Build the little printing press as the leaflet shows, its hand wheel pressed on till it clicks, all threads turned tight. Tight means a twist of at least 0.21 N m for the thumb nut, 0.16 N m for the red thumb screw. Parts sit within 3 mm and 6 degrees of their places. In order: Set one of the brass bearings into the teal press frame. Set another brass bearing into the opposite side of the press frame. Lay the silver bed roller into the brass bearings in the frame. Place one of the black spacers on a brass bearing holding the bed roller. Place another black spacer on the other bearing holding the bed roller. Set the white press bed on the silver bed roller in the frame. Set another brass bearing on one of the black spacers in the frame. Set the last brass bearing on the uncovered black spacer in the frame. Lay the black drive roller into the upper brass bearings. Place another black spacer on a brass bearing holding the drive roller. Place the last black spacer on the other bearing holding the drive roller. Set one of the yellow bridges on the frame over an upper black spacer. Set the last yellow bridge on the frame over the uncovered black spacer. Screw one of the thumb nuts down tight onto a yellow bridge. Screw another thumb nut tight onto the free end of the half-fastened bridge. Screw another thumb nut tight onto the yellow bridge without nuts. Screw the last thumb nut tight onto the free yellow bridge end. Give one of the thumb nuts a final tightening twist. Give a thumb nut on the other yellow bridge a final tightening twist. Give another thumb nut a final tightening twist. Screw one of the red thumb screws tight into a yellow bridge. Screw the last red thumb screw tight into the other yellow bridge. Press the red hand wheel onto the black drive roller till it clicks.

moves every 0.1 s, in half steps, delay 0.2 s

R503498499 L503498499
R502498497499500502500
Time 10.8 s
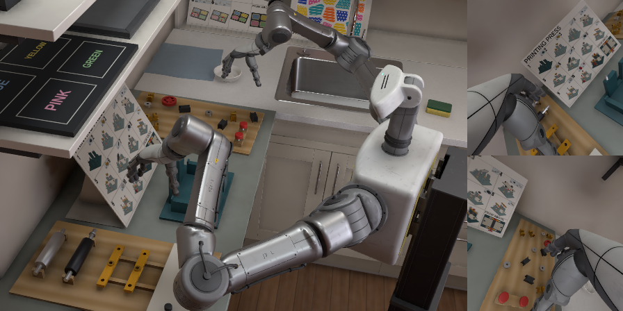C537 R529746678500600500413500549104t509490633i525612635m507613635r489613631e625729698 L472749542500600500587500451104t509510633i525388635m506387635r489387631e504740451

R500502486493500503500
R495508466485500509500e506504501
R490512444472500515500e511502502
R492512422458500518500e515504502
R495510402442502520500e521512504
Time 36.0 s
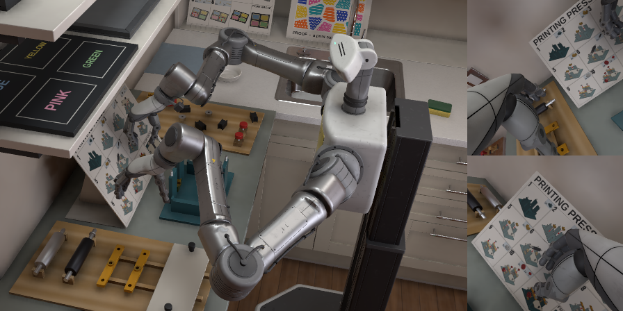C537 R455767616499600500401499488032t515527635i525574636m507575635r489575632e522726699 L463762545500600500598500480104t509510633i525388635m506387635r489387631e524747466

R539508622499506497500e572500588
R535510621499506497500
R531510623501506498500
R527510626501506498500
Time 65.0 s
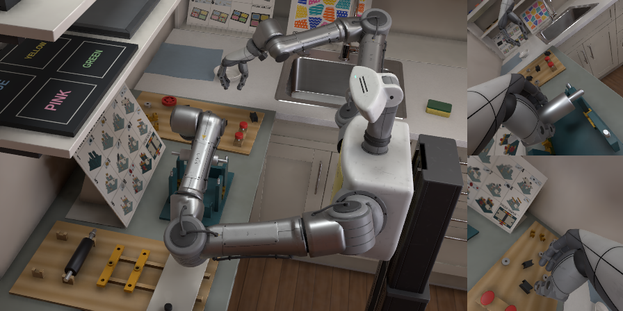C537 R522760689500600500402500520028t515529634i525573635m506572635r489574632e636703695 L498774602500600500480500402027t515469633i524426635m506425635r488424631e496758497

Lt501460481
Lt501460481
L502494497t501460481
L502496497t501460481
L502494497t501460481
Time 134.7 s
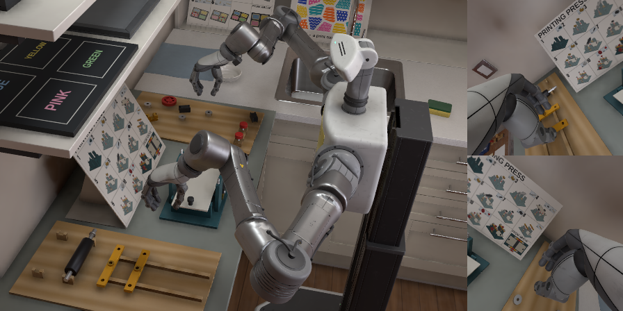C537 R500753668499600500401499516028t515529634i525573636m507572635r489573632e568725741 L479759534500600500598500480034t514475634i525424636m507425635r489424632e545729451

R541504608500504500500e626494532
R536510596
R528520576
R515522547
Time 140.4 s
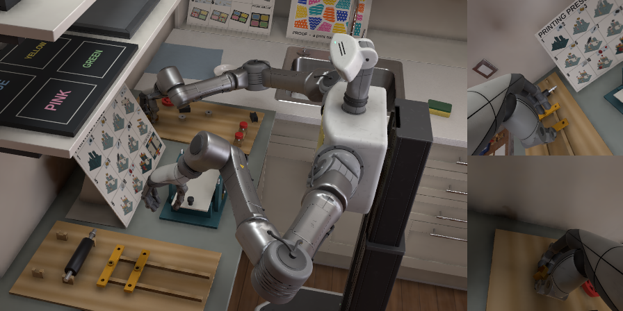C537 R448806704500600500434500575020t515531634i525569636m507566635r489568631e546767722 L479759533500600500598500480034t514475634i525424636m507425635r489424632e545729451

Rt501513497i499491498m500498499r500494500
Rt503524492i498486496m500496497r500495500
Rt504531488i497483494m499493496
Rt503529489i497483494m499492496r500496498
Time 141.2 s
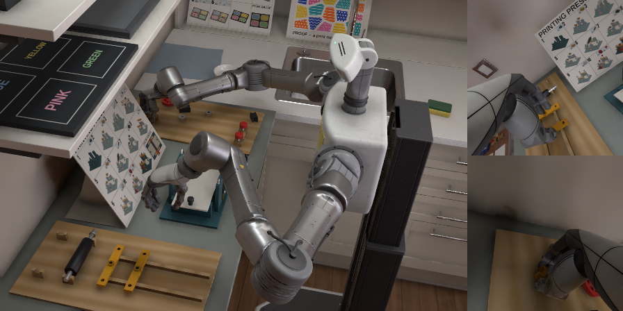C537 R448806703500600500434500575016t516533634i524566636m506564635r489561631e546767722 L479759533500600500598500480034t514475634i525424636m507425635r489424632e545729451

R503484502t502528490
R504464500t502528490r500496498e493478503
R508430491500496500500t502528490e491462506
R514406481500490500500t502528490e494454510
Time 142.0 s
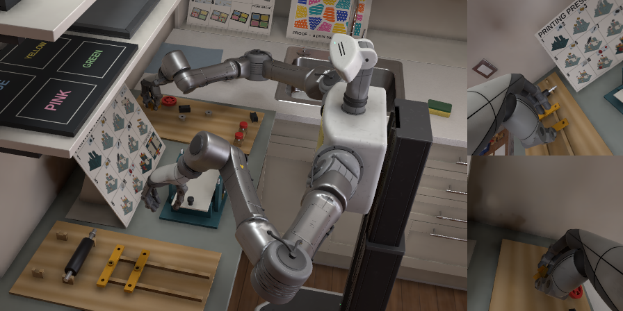C537 R451789699500600500427500568016t516533634i524566636m506564635r489561631e546758725 L479759533500600500598500480034t514475634i525424636m507425635r489424632e545729451

R547474437498430499500t502528489
R545480436498428499500t501528489m500493497
R542480437498426499500t501528490
R543482439498426499500t501528490
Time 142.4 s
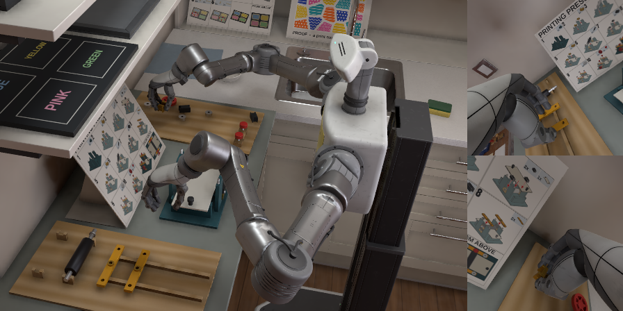C537 R462781683500600501402500519016t516533634i524566636m506564635r489561631e554755732 L479759533500600500598500480034t514475634i525424636m507425635r489424632e545729451

R543484439497426501500t501528490e514484511
R542486441497428501500t501528490e507482507
R542486441498428499500t501528489i499483494
R541486443498426499500t501528489
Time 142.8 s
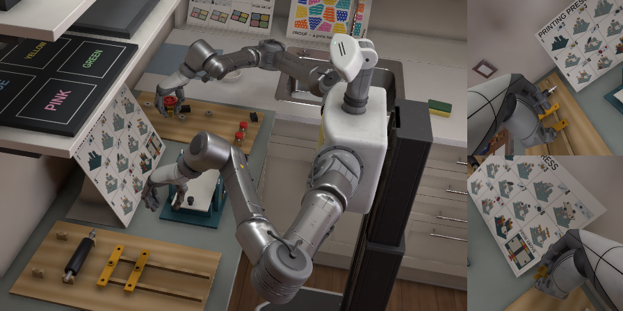C537 R471778669499600501406500466016t516533634i524566636m506564635r489561631e558752735 L479759533500600500598500480034t514475634i525424636m507425635r489424632e545729451

R539486442497426498500t501528489
R539486442497426498500t501528489
R539488442498426499500t501528489
R539488442497426501500t501528489
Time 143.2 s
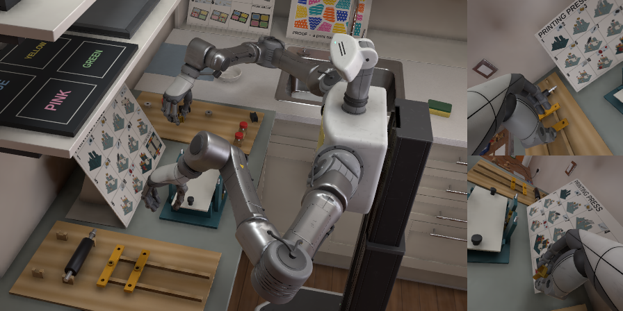C537 R479775657500600501437500422016t516533634i526566636m506564635r489562631e557749735 L479759533500600500598500480034t514475634i525424636m507425635r489424632e545729451

R539488442498426499500t501528489
R540488440498428499500t500528489
R540490440498428499500t500528489
R540490440500426500500t500528489
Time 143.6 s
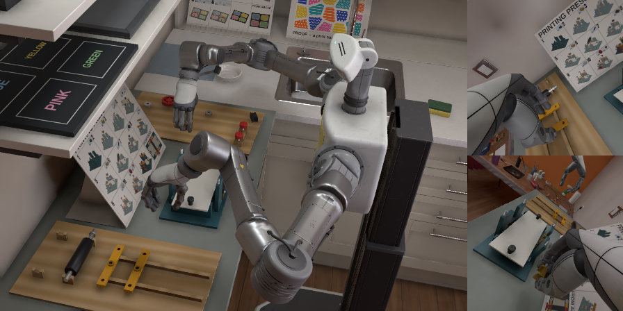C537 R487773644499600500487500401016t516533634i526566636m506564635r489562631e549749729 L479759533500600499598500480034t514475634i525424636m507425635r489424632e545729451

R542492441501426498500t500528489
R543492439501426498500t500528489
R541492438498426499500t500528489
R542492437498428499500t500528489
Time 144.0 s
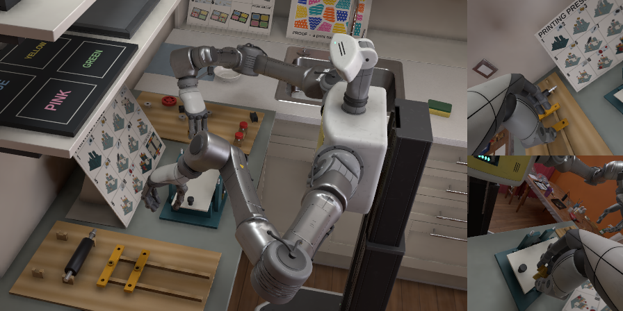C537 R496772632499600500540500408016t516533634i526566636m506564635r489562631e537750718 L479759533500600499598500480034t514475634i525424636m507425635r489424632e545729451

R545494436500428500500t500528489e443490414
R546496434500428500500t500528489e448466420
R547500433501430498500t500528489e453450421
R547502433500434500500t500528489e458438420
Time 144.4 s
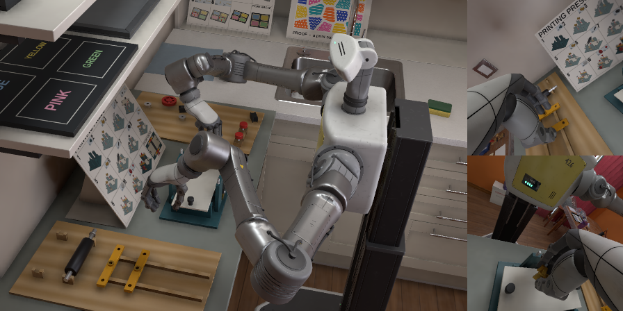C537 R505771618499600499581500442016t516533634i526566636m506564635r489562631e525749702 L479759533500600499598500480034t514475634i525424636m507425635r489424632e545729451

R544510438500444500500t500528489e466446429
R539516449500458500500t500528489
R526518467500478500500t500528489
R514518485498492499500t500528489r500495498
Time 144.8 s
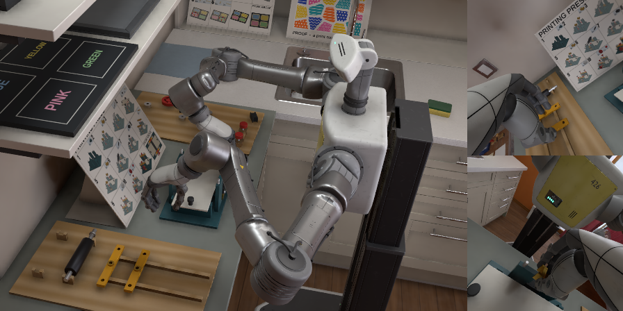C537 R513773605500600500598500480016t516533634i526566636m506564635r489562631e516737686 L479759533500600499598500480034t514475634i525424636m507425635r489424632e545729451

R506512499t500528489
Rt500528489
R504498500499500502500t500528489
Rt500528489
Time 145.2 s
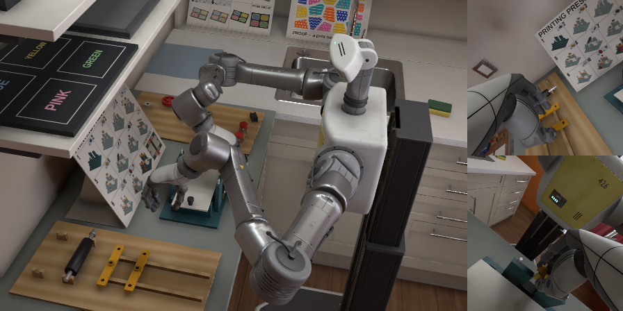C537 R516777600500600500600499491016t516533634i526566636m506564635r489562631e514739680 L479759533500600500598500480034t514475634i525424636m507425635r489424632e545729451

Rt500528489
Rt500528490
R501500503501498498500t500528490
R502504504504496498500t500528489
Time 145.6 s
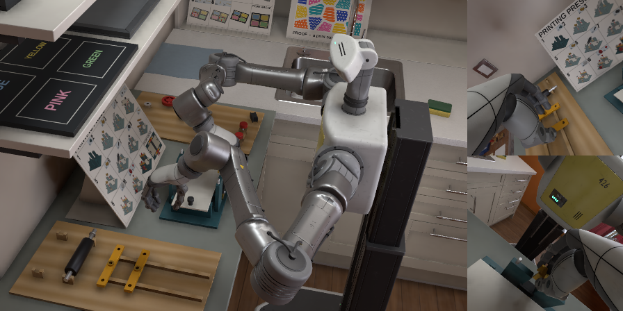C537 R516777600500600499600500491016t516533634i526566636m506564635r489562631e514739680 L479759533500600500598500480034t514475634i525424636m507425635r489424632e545729451

R503510502504496498500t500528489e497494493
R503514502t500528489e499492497
R502512501500498500500t500528489e499490502
R503510502t500528489e499488502
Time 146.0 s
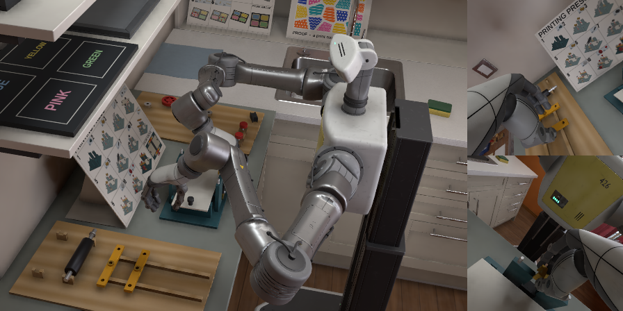C537 R516778600501600501600499493016t516533634i526566636m506564635r489562631e514739679 L479759533500600500598500480034t514475634i525424636m507425635r489424632e545729451

R502506504t499528489e500494500
R502502501t499528490
Rt499528490
Rt499528490
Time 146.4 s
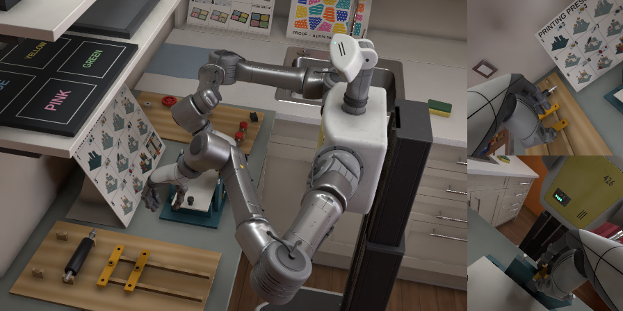C537 R516781601502600502600498494016t516533634i526566636m506564635r489562631e514737679 L479759533500600500598500480034t514475634i525424636m507425635r489424632e545729451

Rt499528490
Rt499528489
Rt499528489i497484494
R503506502t499528489
R503518502t499528490
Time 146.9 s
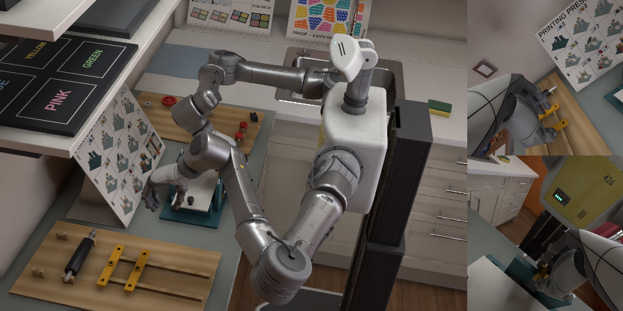C537 R516781600502600502600499494016t516533634i526566636m506564635r489562631e514737679 L479759533500600500598500480034t514475634i525424636m507425635r489424632e545729451

R502530501t499528490
R503536502t499528490m500494498
R503534502t499528490
R503526502t499528489
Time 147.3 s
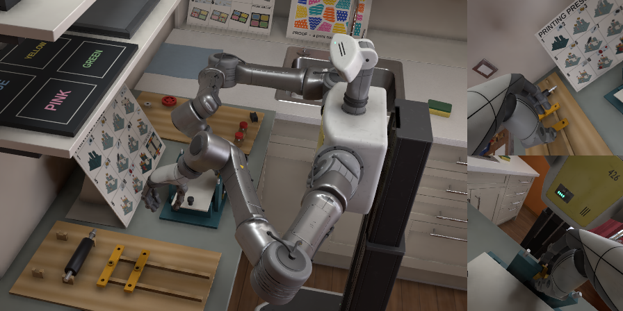C537 R516786600502600502600498494016t516533634i525566636m506564635r489562631e514740679 L479759533500600500598500480034t514475634i525424636m507425635r489424632e545729451

R503516502t499528489
R503510502t499521493i498488496m500495498r500496498
Rt499507498i499496499m500498499r500499499
Rt500499500i500501500m500501500r500501500
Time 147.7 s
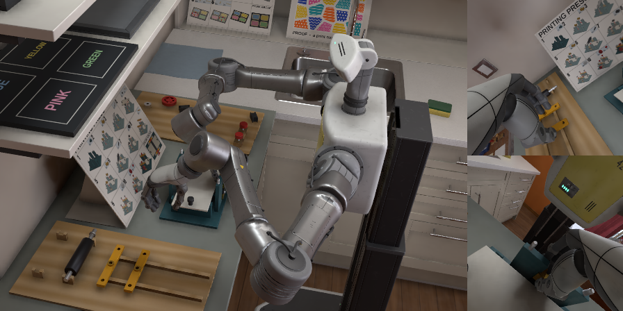C537 R516791600502600502600498494016t516533634i525566636m507564635r489562631e514744680 L479759533500600500598500480034t514475634i525424636m507425635r489424632e545729451

hold
Ri500501500m500501500r500501500
Rt500500499i500501500m500501500r500501500
Rt500498500i500503500m500503500r500503500
Rt499495500i500506500m500506500r500508500
Rt499496500i500505499m500506500r500508500
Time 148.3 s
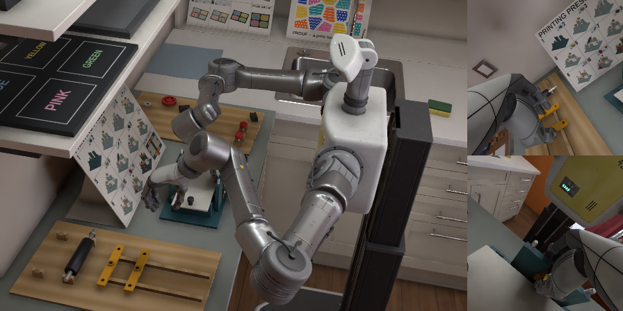C537 R516792601502600501600499494021t515530634i525568636m507566635r489564631e514744680 L479759533500600500598500480034t514475634i525424636m507425635r489424632e545729451

Rt500499500i500502499r500506500
R502500501t500502500
hold
hold
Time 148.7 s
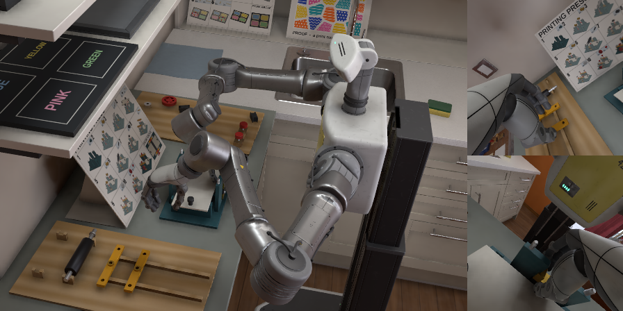C537 R516792601502600501600499494030t515526634i525573635m507572635r489572631e514744680 L479759533500600500598500480034t514475634i525424636m507425635r489424632e545729451

hold
Ri499500500
hold
R502498504
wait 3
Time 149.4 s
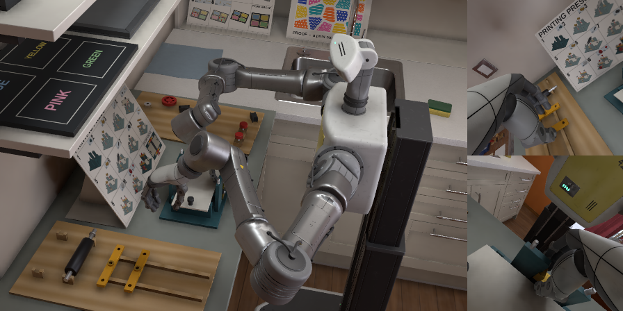C537 R516792601502600501600499494029t515528634i524573635m507573635r489573631e514744680 L479759533500600500598500480034t514475634i525424636m507425635r489424632e545729451

R503484502
R503466502
R503438502e497454498
R503416499
R503412499
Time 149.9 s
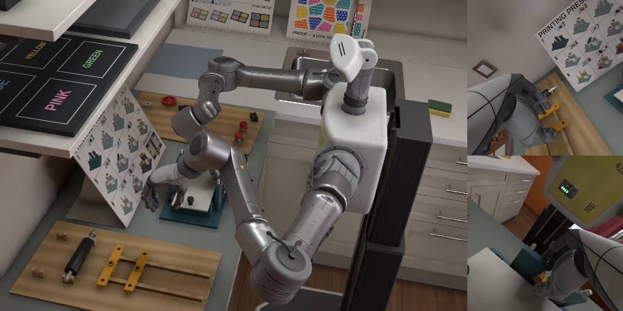C537 R516790601502600501600499494028t515528634i524573635m507573635r489573631e514743680 L479759533500600500598500480034t514475634i525424636m507425635r489424632e545729451

R502422501
R502444501
R502466501
R503484502
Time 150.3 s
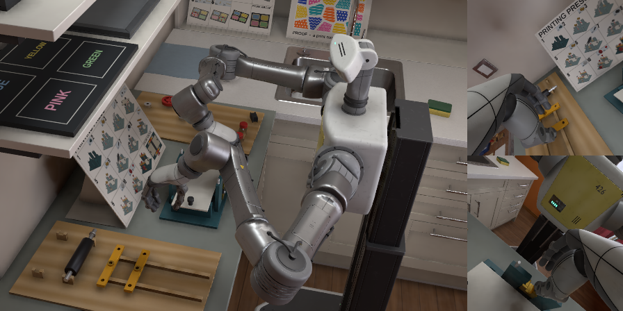C537 R516771601501600501600499494028t515528634i524573635m507573635r489573631e514731679 L479759533500600500598500480034t514475634i525424636m507425635r489424632e545729451

hold
hold
B499500500
B491499500
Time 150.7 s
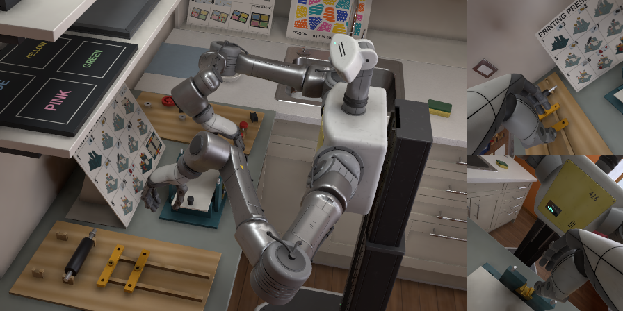C537 R516767601501600501600499494028t515528634i524573635m507573635r489573631e514728679 L479759533500600500598500480034t514475634i525424636m507425635r489424632e545729451

B476498500
B461497500
B451497499
B449497499
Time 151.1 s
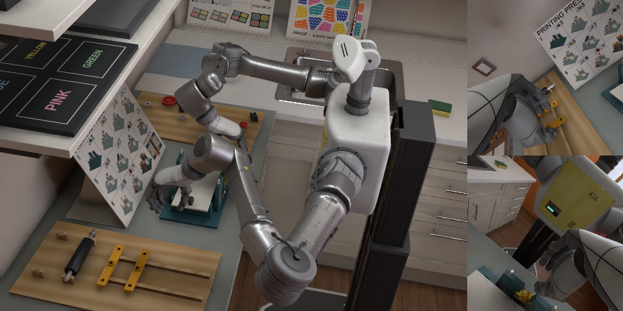C537 R519768600502600501600498494028t515528634i524573635m507573635r489573631e519728678 L481760533501600500598499480034t514475634i525424636m507425635r489424632e550729450

B454497500
B465497500
B482499500
hold
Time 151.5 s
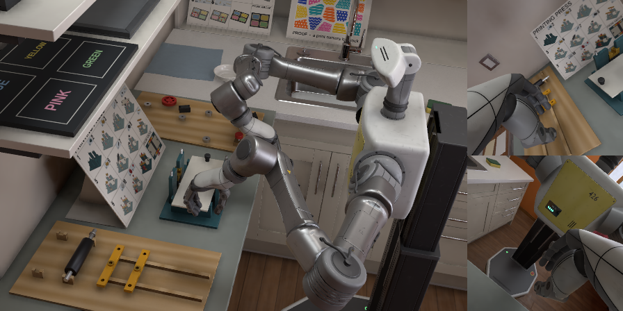C537 R545766597501600502600499494028t515528634i524573635m507573635r489573631e539728676 L507758529499600500598501480034t514475634i525424636m507425635r489424632e570729448

hold
hold
hold
hold
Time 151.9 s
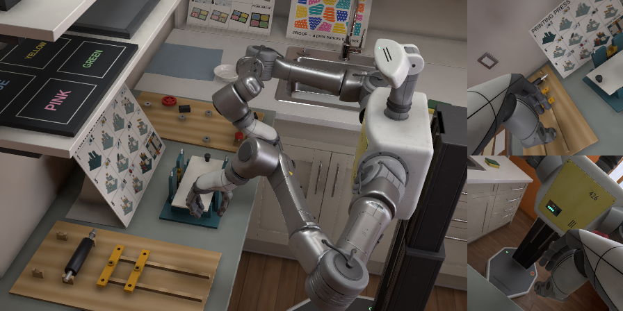C537 R544767597502600501600498494028t515528634i524573635m507573635r489573631e544729675 L507760529500600500598500480034t514475634i525424636m507425635r489424632e574730447

hold
hold
hold
hold
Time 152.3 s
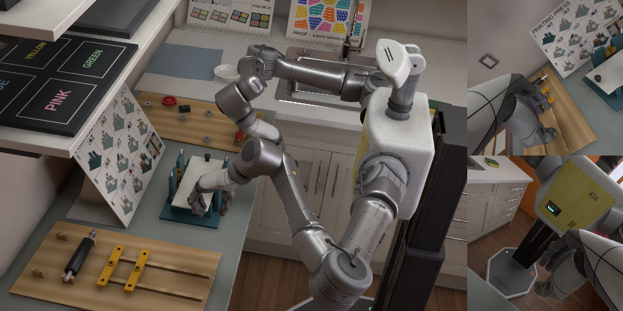C537 R546767597501600501600499494028t515528634i524573635m507573635r489573631e544728675 L509759529500600500598500480034t514475634i525424636m507425635r489424632e575729447

R501492513500506500500 L487498501m500499500
R499488528500514500500 L468500501t499504500i500496500m500496500r500496500
R491486549500530500500 L434506499t499507500i500492500m500492500r500493500
R486486564499548502500 L406512500t499508500i500492500m500492500r500492500
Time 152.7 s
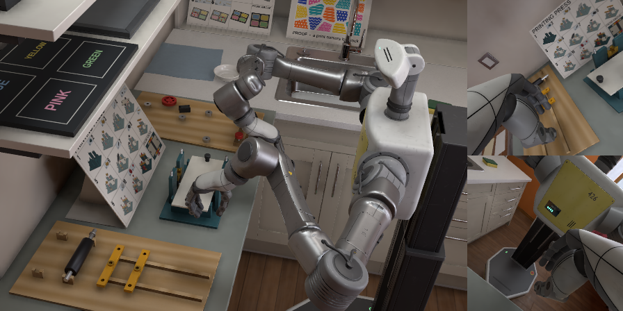C537 R545766598502600502600499490028t515528634i524573635m507573635r489573631e544728676 L506759529500600500598500480035t514475634i525424636m507424635r489423632e573730447

R486486571501560503500 L387516500
R488486572502566501500e557482602 L380518500
R488486568500568500500 L377520496
R487486565499570502500 L378522494501502503500
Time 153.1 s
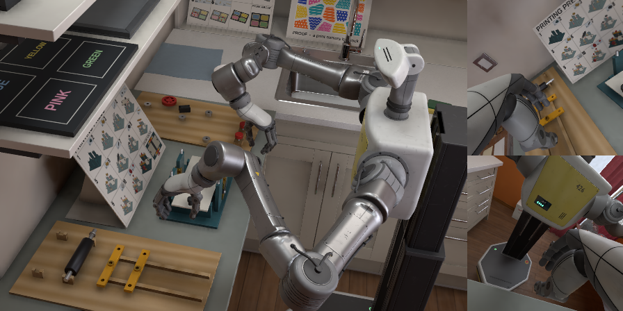C537 R542764611501600502589500455028t515528634i524573635m507573635r489573631e551727693 L484762529501600500598499480051t513483634i525416636m507415635r489415632e561739454

R487488565499570502500 L378524494
R487488565500570500500 L377526496
R488488564500570500500e582478573 L376530498
R489488562499568502500e583476564 L379532497
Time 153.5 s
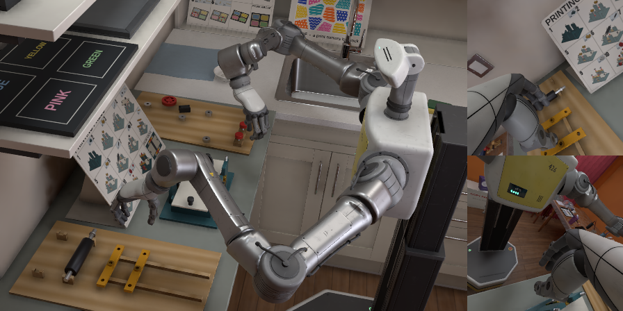C537 R539761625501600501555500416028t515528634i524573635m507573635r489573631e566723714 L458768527502600501598498478052t513483634i525416636m507415635r489415632e547747465

R489488562501568503500e582474554 L384540496
R488488561501570503500 L392550496
R488488561499570502500 L418562496
R488488561499570502500 L447564498
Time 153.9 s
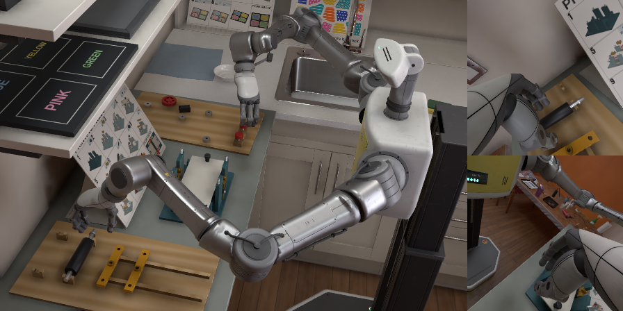C537 R535759639501600501505501400028t515528634i524573635m507573635r489573631e584718728 L431776526502600501598498478052t513483634i525416636m507415635r489415632e534750482

R491490560502570501500 L476552497
R492490558502570501500 L494534499500500504500
R489490559501570503500 L501516498
R488490561501568503500
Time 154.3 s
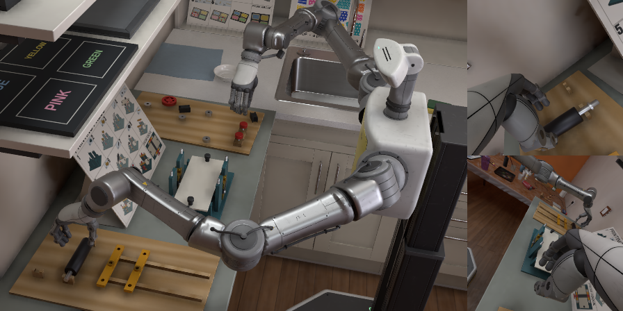C537 R532757652501600501454501411028t515528634i524573635m507573635r489573631e601713736 L421788526501600500598499478052t513483634i525416636m507415635r489415632e528754493

R487492563502568501500e541490509
R486494564502570501500e532492506
R486494564502570501500e524492503
R486494564502570501500
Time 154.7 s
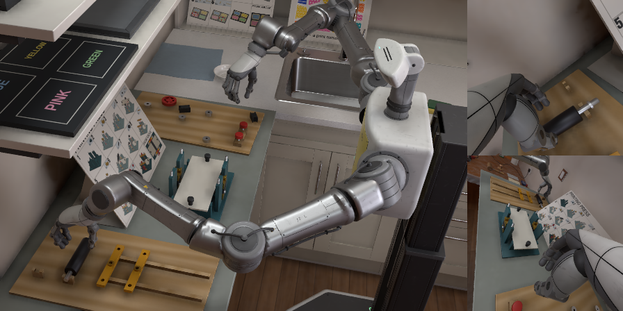C537 R529755665501600500416501445028t515528634i524573635m507573635r489573631e614710739 L421789526500600500598500478052t513483634i525416636m507415635r489415632e528755493

R485496566502568501500
R485502569502564501500
R486512564502554501500
R487520555503542499500
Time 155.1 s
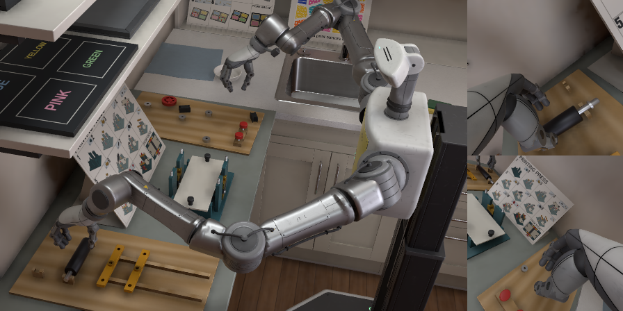C537 R526754677500600499401500488028t515528634i524573635m507573635r489573631e619709740 L421790526500600500598500478052t513483634i525416636m507415635r489415632e528755493

R494522536503524499500
R499520516
R502512504
hold
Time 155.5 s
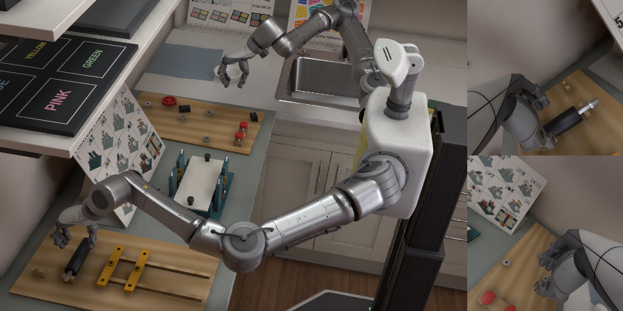C537 R523758689500600499402500519028t515528634i524573635m507573635r489573631e619711741 L421790526500600500598500478052t513483634i525416636m507415635r489415632e528755493

hold
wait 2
R501498498
hold
R501498498
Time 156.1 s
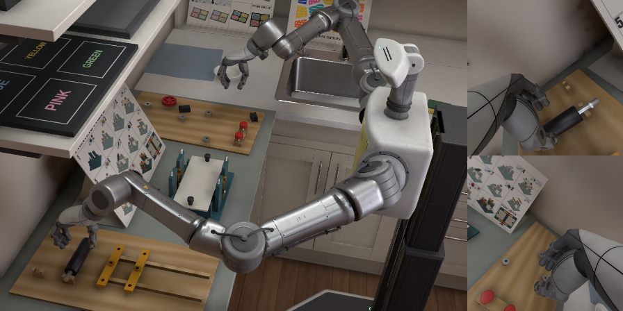C537 R523759690500600500402500519028t515528634i524573635m507573635r489573631e619712741 L421790526500600500598500478052t513483634i525416636m507415635r489415632e528755493

hold
hold
L503510499
L501522498
L501536498
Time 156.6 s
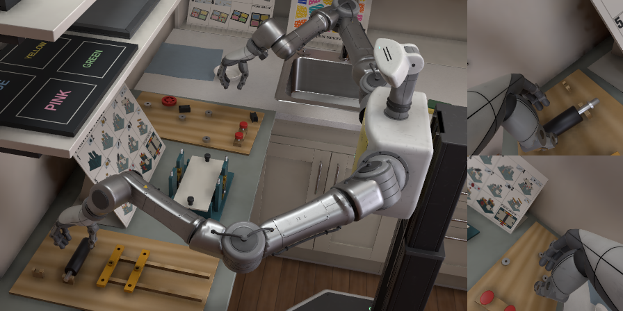C537 R522759689500600500402500519028t515528634i524573635m507573635r489573631e619712741 L421790526500600500598500478052t513483634i525416636m507415635r489415632e528755493

L502546497
L503546499
L503538499
L503522499
